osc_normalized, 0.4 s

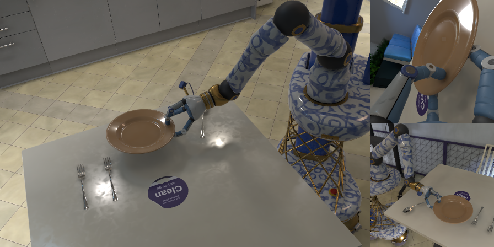R 433 -501 92, 62 -75 -22, -13 17 -98, 62, tips 0 16 127, 42 27 147, -42 27 146. Camera 1273 -54 879, -70 -31 -65, -34 94 -7

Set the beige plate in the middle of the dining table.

[0.270, 0.242, 0.026, 0.049, 0.035, 0.078, 0.16, 0.000, 0.000, 0.000, 0.000, 0.000, 0.000, 0.000, 0.000, 0.000]
